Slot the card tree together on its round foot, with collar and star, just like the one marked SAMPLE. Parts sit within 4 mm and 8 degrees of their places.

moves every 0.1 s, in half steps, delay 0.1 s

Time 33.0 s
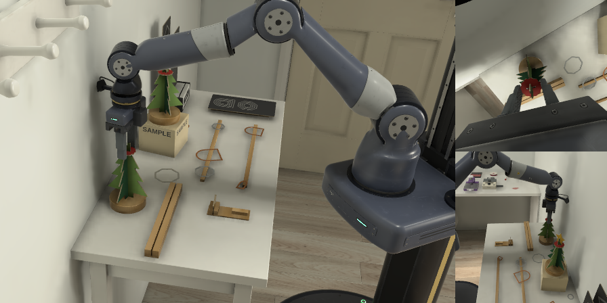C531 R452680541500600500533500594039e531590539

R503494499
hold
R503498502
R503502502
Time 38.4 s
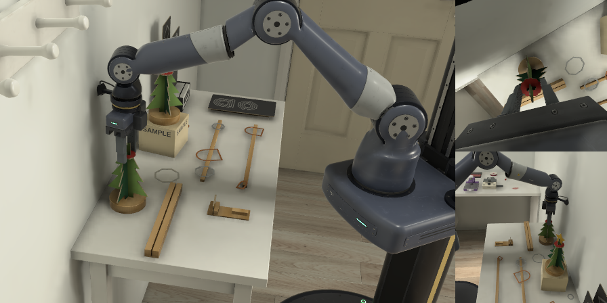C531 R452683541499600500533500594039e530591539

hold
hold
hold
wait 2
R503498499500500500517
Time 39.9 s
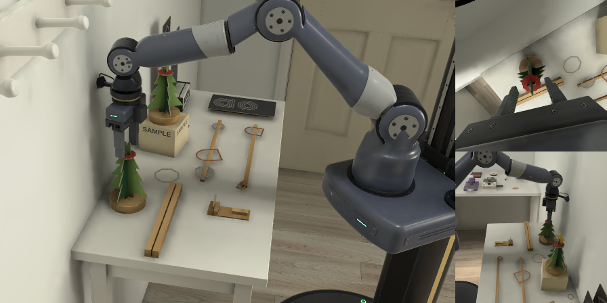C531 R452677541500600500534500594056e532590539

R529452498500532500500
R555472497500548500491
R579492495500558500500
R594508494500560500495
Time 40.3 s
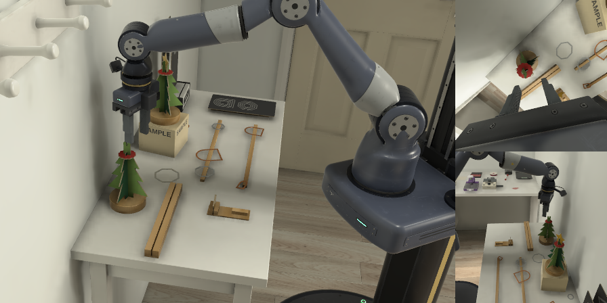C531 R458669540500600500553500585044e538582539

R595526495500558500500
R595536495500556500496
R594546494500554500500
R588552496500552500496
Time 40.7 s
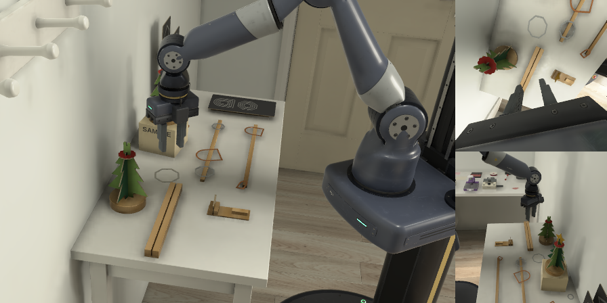C531 R481675539499600500587501550035e550570538

R584558496500550500500
R579564495500550500500
R572570496500550500500
R561572499500546500500
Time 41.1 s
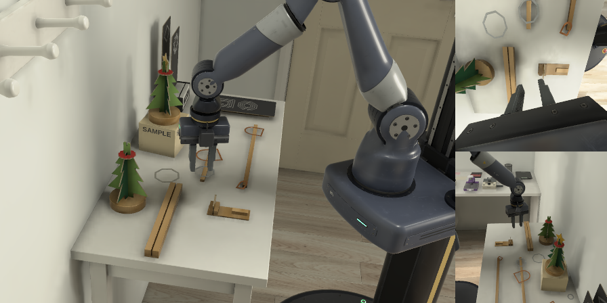C531 R497687538499600500598501518031e555567538

R542560499501538498500
R523544500498528499500
R510524499500516500500
hold
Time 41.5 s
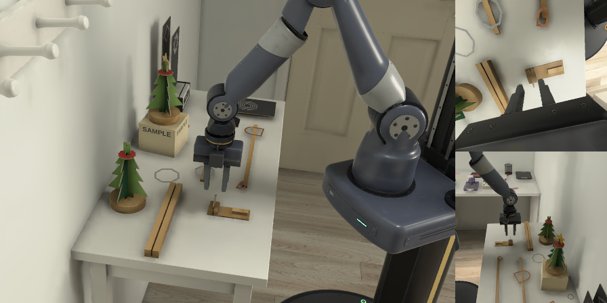C531 R506701538500600500599500487031e551570538

R500498500500500500500
hold
hold
R502516501500500500495
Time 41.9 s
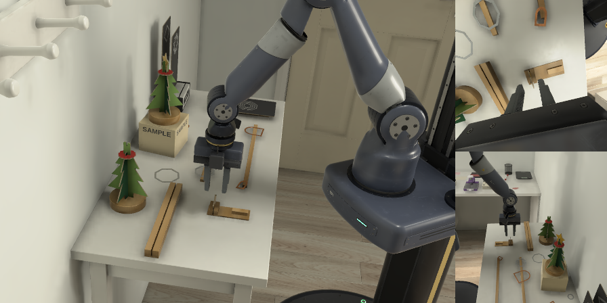C531 R506701537500600501599501486031e550570538

R502532501497500501485
R502536501
R500530500500500500500
R500518500
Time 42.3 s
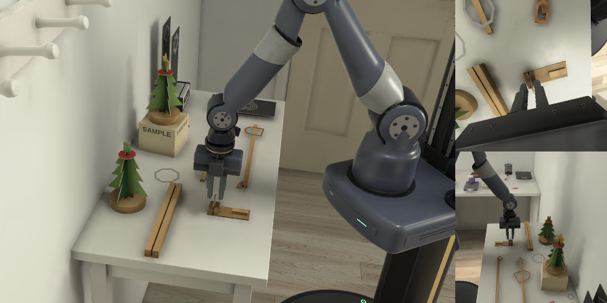C531 R506707538500600500599500486016e546573538

hold
hold
R502498501500500500484
hold
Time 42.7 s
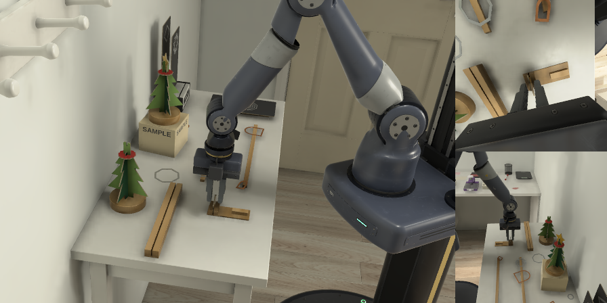C531 R506709537500600500599500486016e545575538

hold
hold
hold
hold
R500484500
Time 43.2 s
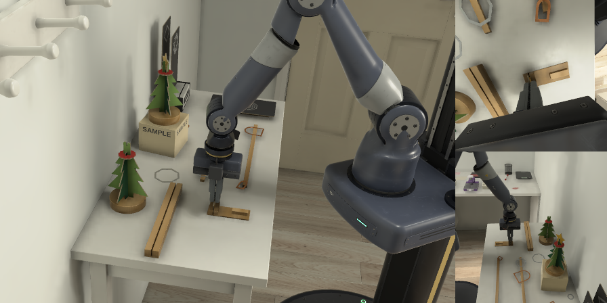C531 R506709538500600500599500486002e545575538

R499468502
R496456502
R487450502499504502500
R467440501500506500500
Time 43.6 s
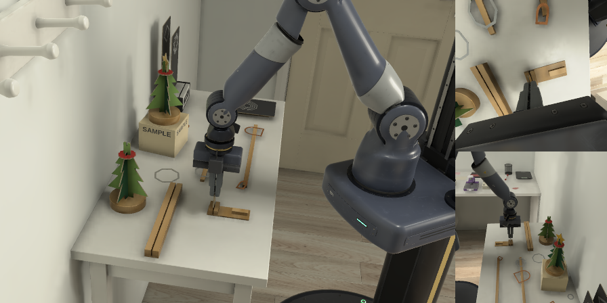C531 R506703538500600500599500486002e549572538

R447434504500506500500
R432434505500506500500
R428436504500508500500
R423436506500508500500
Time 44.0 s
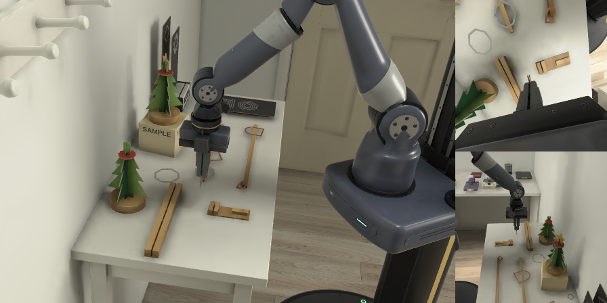C531 R495689538499600500598501482002e553569538

R423438506500506500500
R421442505500506500500
R418442506500508500500
R420446507500508500500
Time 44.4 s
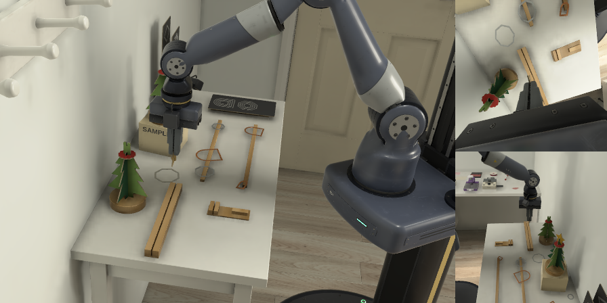C531 R478676539500600500597500477002e549571539

R418450506502508501500
R421458505502508501500
R428470504499508502500
R449490505499506502500
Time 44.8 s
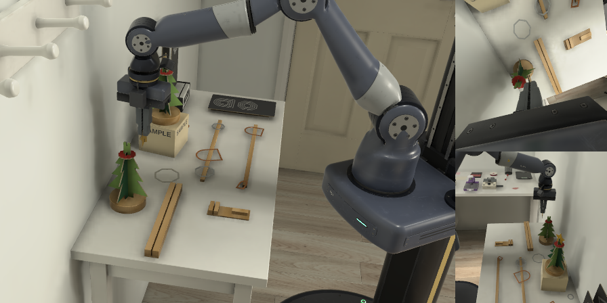C531 R460665540500600501596500471002e540579539

R470506503499504502500
R488508500
hold
hold
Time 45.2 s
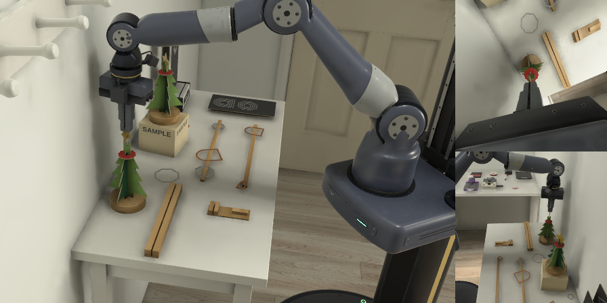C531 R452665541499600500595500467002e535586539

hold
R502500501501502498500
R502502501
R503506499503502499500
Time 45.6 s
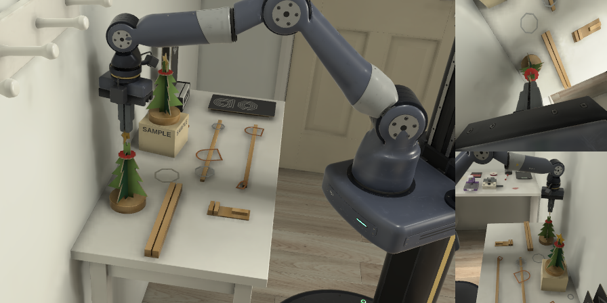C531 R452665541500600500594500467002e534586539

R504506500
R503506502
R502506501
R502508501
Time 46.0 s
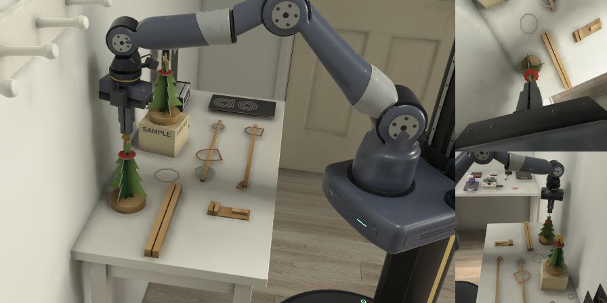C531 R452666541500600501594500466002e534586539

R502510501
R502510501
R502510501
R503510499
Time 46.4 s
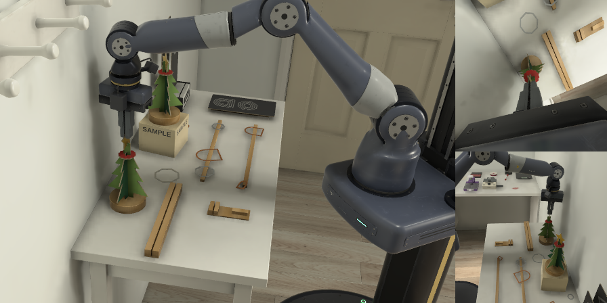C531 R452669541500600501594500466002e533587539

R503508499
R502508501
R502510501
R502508501
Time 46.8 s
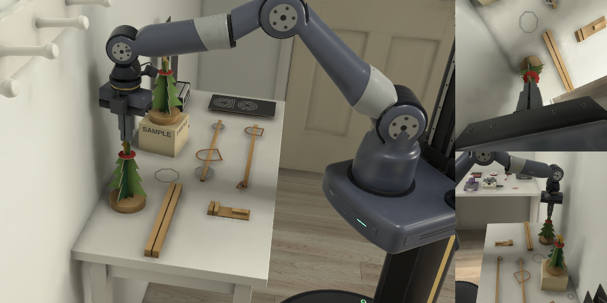C531 R452672541500600501594500466002e533588539

hold
R502498501
hold
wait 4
R503498499500500500517
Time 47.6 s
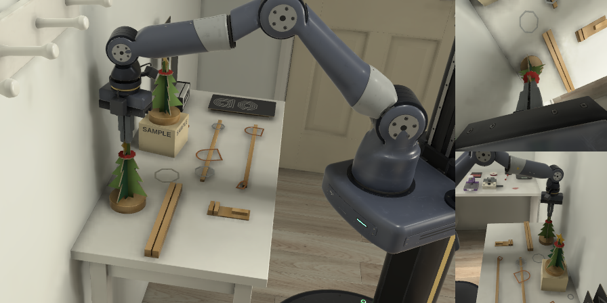C531 R452672541500600501594500466002e533588539

hold
hold
hold
R502486501
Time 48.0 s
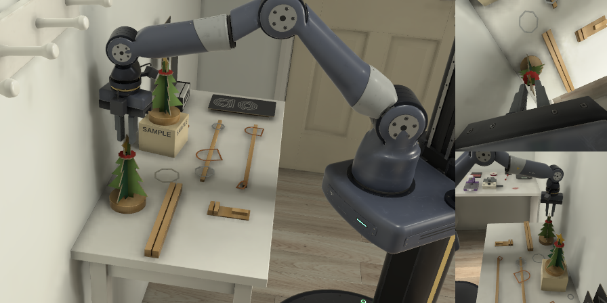C531 R452672541500600501594500466019e533588539

R502464501
R513440501499500502523
R532426500
R554428499500500500540
